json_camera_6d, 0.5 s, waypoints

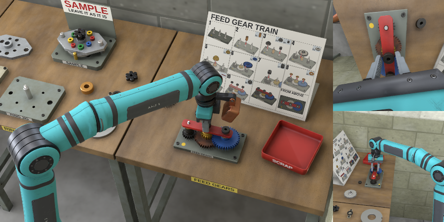R 135 43 1858, 8 63 77, 20 -77 61, 35. Camera 1565, -8 -64 -77
{"arm": {"position": [0.135, 0.043, 1.858], "rotation": [-0.976, -0.110, 0.188, 0.204, -0.767, 0.608], "gripper": 0.035}}

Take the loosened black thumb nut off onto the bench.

{"arm": {"position": [0.135, 0.042, 1.859], "rotation": [-0.158, -0.753, 0.638, 0.984, -0.171, 0.041], "gripper": 0.035}}
